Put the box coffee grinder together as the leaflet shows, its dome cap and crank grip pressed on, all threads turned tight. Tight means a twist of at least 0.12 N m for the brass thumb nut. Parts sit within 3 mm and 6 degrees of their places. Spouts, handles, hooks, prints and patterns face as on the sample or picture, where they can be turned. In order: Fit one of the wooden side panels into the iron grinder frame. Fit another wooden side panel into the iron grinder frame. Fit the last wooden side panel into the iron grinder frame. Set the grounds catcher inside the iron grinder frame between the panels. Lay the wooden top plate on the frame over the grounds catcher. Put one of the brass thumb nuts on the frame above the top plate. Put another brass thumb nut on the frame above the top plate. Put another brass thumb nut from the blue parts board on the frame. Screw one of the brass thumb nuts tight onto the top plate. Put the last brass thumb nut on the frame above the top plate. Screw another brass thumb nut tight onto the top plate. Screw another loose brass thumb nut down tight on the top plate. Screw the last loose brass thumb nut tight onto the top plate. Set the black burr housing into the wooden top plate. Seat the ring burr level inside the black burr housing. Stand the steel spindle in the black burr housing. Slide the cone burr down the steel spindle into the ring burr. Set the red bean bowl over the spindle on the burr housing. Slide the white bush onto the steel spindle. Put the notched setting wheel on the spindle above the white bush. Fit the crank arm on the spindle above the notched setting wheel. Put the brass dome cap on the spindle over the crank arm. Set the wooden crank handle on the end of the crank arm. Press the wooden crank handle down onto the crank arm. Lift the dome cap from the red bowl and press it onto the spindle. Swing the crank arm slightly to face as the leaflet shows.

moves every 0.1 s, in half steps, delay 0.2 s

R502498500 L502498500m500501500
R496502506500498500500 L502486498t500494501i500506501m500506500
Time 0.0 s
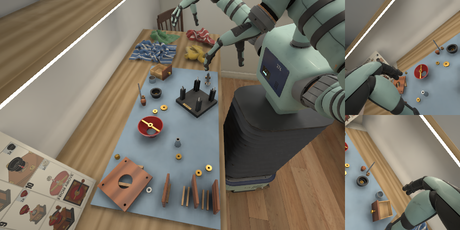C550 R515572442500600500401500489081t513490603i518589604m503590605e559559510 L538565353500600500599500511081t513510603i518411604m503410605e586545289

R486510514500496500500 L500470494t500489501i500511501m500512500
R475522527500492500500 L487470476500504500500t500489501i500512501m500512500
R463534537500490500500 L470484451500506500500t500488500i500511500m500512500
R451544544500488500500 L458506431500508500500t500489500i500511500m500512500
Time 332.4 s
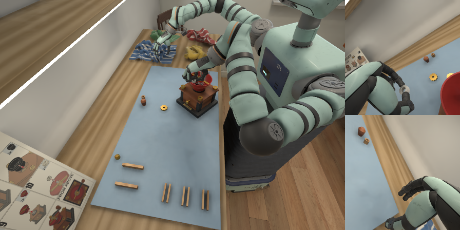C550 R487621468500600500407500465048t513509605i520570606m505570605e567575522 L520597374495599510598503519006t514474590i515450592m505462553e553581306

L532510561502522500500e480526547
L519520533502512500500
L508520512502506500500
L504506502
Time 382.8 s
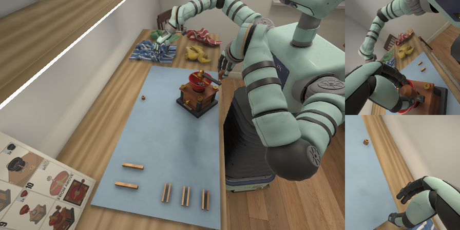C550 R487621468500600500407500465029t513519605i520560605m506560605e568569521 L548591381493600507510507401019t512477604i520445605m505445605e566578290

L504496498e532442495
Le518472495
hold
hold
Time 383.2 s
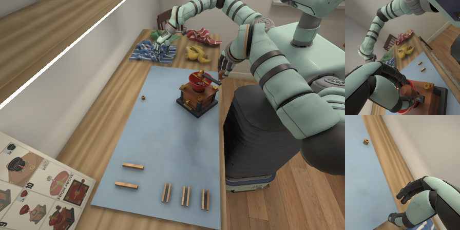C550 R487621468500600500406500465029t513519605i520560605m506560605e568568520 L548591381493600507510507401019t512477604i520445605m505445605e574563287

L500502498
L500508498
L502510500
L502512500t502486496
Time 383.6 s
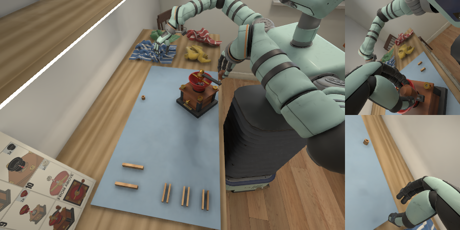C550 R487621468500600500407500465029t513519605i520560605m506560605e568569520 L548591381493600507510507401019t512477604i520445605m505445605e575562287

L500514500
L500514500
L502508500
hold
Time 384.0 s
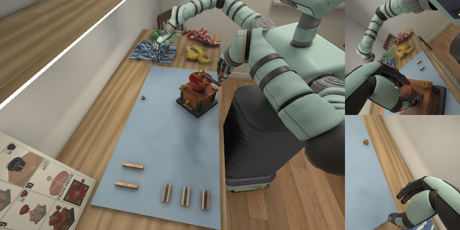C550 R487620468500600500407500465029t513519605i520560605m506560605e568569521 L548595381493600507510507401019t512477604i520445605m505445605e574564286

hold
hold
hold
hold
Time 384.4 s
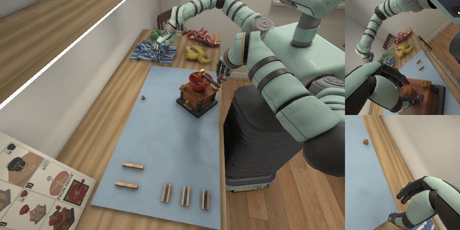C550 R487621468500600500407500465029t513519605i520560605m506560605e568569521 L547596381493600507510507401019t512477604i520445605m505445605e574564286

hold
hold
hold
hold
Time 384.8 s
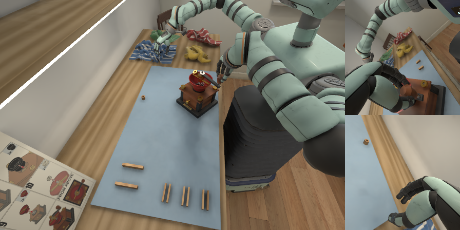C550 R487621468500600500406500465029t513519605i520560605m506560605e568569521 L547596381493600507510507401019t512477604i520445605m505445605e574564286

hold
hold
hold
hold
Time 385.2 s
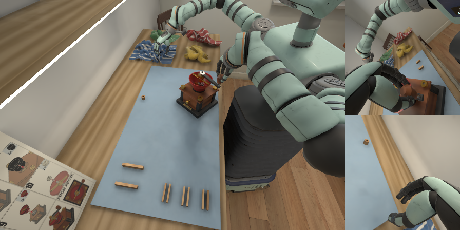C550 R487621468500600500407500465029t513519605i520560605m506560605e568569521 L547596381493600507510507401019t512477604i520445605m505445605e574564286

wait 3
Lt501491498i499505499m500504499
Lt500498500i500501500m500501500
Lt500501500i500499500m500499500
Lt500501500i500499500m500499500
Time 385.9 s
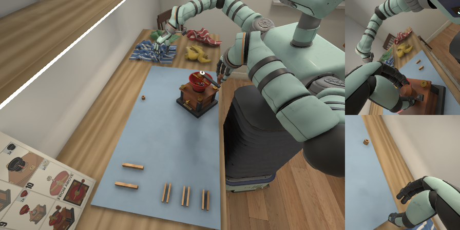C550 R487621468500600500407500465029t513519605i520560605m506560605e568569521 L547596381493600507510507401019t512477604i520445605m505445605e574564286

Lt500502500i500498500m500498500
Lt500502500i500497500m500497500
Lt500505500i500495500m500495500
Lt501504500
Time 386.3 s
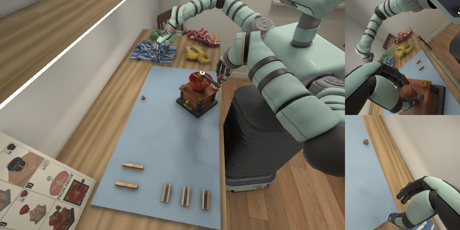C550 R487621468500600500406500465029t513519605i520560605m506560605e568569521 L547596381493600507510507401024t512479604i520443605m505443605e574564286

Li500497500
hold
L502498500502500500500t500503500i500497500m500497500
L502500498508498498500t500508500i500492500m500492500
